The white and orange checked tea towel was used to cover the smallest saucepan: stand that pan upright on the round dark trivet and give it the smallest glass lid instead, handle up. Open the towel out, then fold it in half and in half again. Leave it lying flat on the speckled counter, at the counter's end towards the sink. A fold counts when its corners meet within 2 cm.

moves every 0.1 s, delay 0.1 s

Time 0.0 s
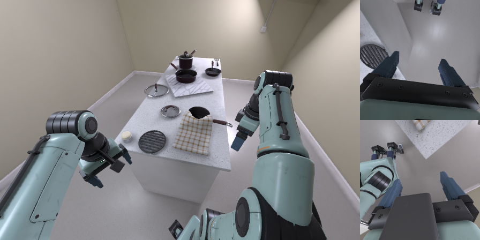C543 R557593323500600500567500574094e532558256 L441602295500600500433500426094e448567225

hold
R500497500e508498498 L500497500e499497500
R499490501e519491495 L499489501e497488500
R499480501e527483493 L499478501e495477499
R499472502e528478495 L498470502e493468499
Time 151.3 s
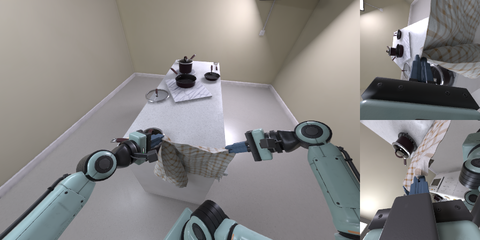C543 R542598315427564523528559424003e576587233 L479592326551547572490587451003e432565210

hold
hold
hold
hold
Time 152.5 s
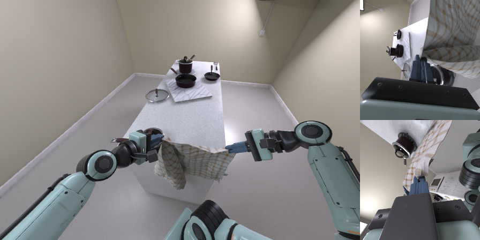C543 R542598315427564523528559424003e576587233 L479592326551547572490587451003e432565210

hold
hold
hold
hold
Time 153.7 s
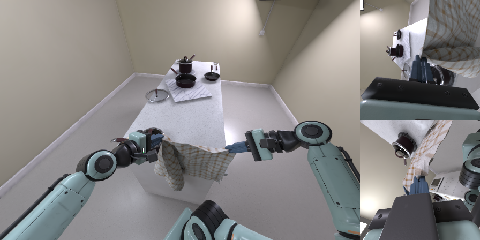C543 R542598315427564523528559424003e576587233 L479592326551547572490587451003e432565210

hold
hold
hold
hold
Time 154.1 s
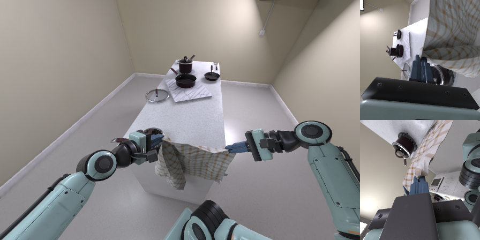C543 R542598315427564523528559424003e576587233 L479592326551547572490587451003e432565210

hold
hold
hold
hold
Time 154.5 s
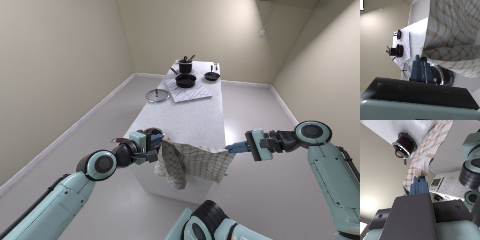C543 R542598315427564523528559424003e576587233 L479592326551547572490587451003e432565210

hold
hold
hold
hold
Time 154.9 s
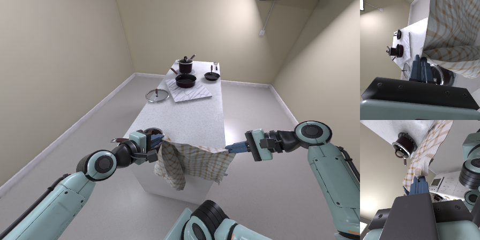C543 R542598315427564523528559424003e576587233 L479592326551547572490587451003e432565210

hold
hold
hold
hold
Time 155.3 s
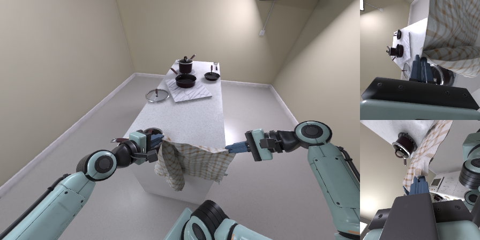C543 R542598315427564523528559424003e576587233 L479592326551547572490587451003e432565210

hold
R499493502501501500500 L501497501
R499484504504502501500 L502493501501500500500
R497468507507503502500 L503485503502500500500
R496454510511504503500 L505478504503500499500
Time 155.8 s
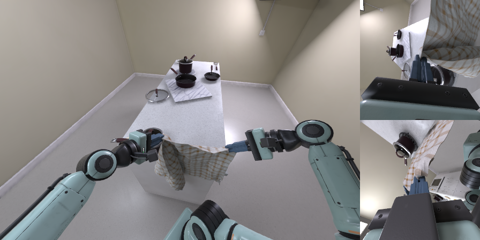C543 R542596315427564524527560425003e575587233 L479592326551547572489587451003e433565211

R495443512513505503500 L506472505504500499500
R494438514514506504500 L506470505504500499500
R494436514515506504500 L506469505505500499500
R494436514515506504500e495488511 L506469505505500499500
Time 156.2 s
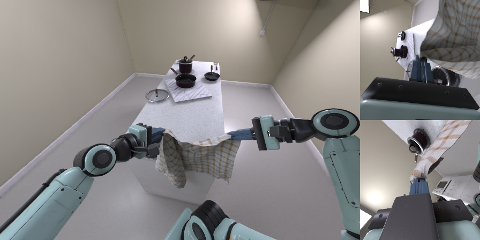C543 R541576320426556538520572433003e572582235 L481582328551543575490589455003e434565212

R494436514516506505500 L507469506505500498500
R494436514515507505500 L507469506505500499500
R494436515515507505500 L506470506504500499500
R494435514515507504500 L506470505505500499500
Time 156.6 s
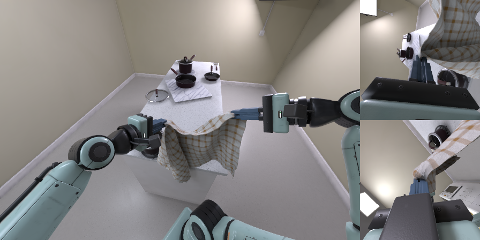C543 R538555325427544552512583446003e570578240 L483572330551538577491591460003e435564214

R495435513516506504500 L507469504505500499500
R494435514516506504500 L507469506505500499500
R493436516516506504500 L507469507505500499500
R493437517516507504500 L509471509505500499500
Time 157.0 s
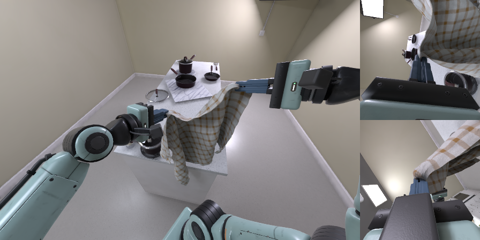C543 R536533329430531564505592461003e564572247 L485562332552533579492594465003e437564217

R492442521517509502500 L516476512505499498500
R491449526518510500500 L523482517506499498500
R490459531518512497500 L530491522506499499500
R490467535518513495500 L534497525506499499500
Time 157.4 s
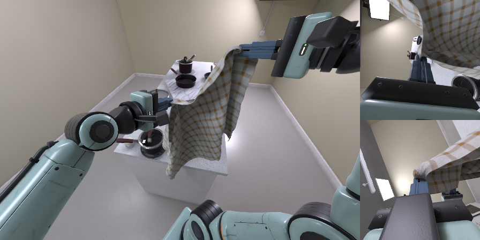C543 R534513337437516576501598480003e558567255 L491554336552528581494596471003e440565223

R490472536518514494500 L537500527506498499500
R489474535518514494500 L537501527507498499500
R489475534518513494500 L537501526507498499500
R490477532516513495500 L534501525506499499500
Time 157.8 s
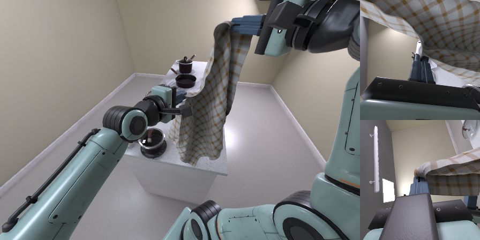C543 R530505347449505586505600498003e553565257 L502554344551523583495597477003e445565230

R492481526513510496500 L528501520505499499500
R494487518509507497500 L519501514503499500510
R497492509506504498500 L509500505
R499496503 L501500498501500500528
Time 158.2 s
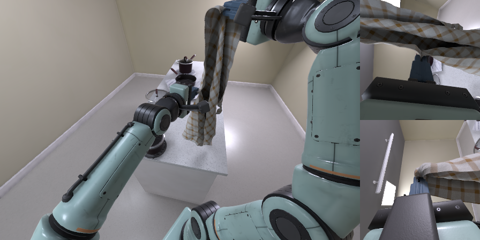C543 R527498357460493591512598513003e548562259 L513554352550517585496598482003e453567237

L496500493
L492502488500500499536
L485508478
L477515467500500500509
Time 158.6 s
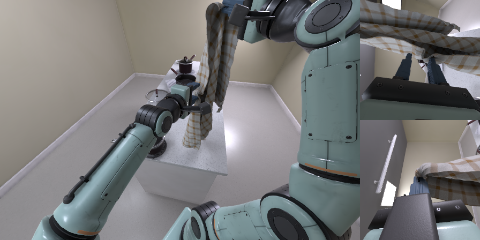C543 R527497358461491592513598515003e548562259 L511555349550517585496598483039e451566233

L469521457501500502500
L467525453502501504503
L472529460505502509500
L480532470509502513500
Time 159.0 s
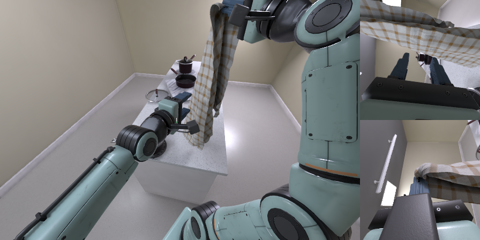C543 R527497358461491592513598515003e548562259 L501561335550516585494599485051e440563216

L488532482512503517500
L492530489513503519500
L494528493513503519500
L494527494513503519503
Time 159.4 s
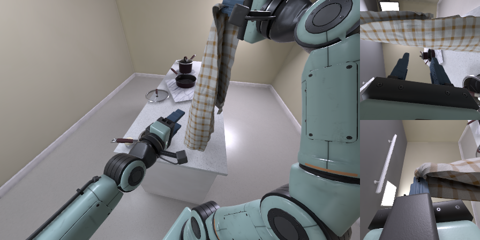C543 R527497358461491592513598515003e548562259 L497572329549514586475597499051e434565211

L495528494513503519500
L495528494514504519500
L495528493514504519500
L494527493513503519500e496502497
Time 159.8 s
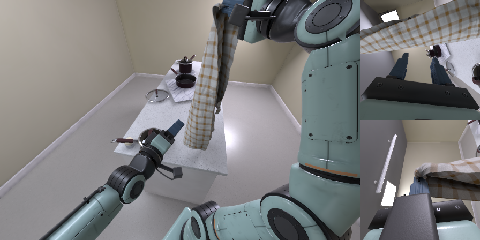C543 R527497358461491592513598515003e548562259 L495582327550511586454588515054e430566211

L495527493513503519500e500500496
L496527493513503519503
L496528493513503519500
L495528493513503519500
